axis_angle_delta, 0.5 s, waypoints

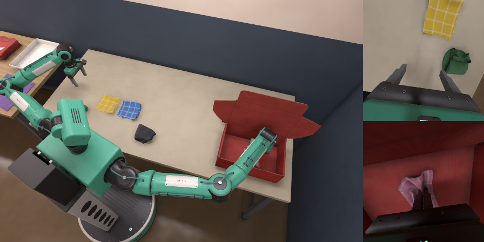R 606 -692 838, 0 1 -100, 27 -96 -1, 4. L 418 452 960, 1 -9 -100, -97 -26 1, 90. Base. Camera -82 -613 2019, 46 28 -84, 53 -85 1

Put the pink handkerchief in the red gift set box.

right position: 0.1 -0.7 -0.5; rotation: 0.94 -0.16 0.31 0.2; gripper: 2.3
left position: 0.0 0.0 0.0
base: 0.0 0.0 0.0
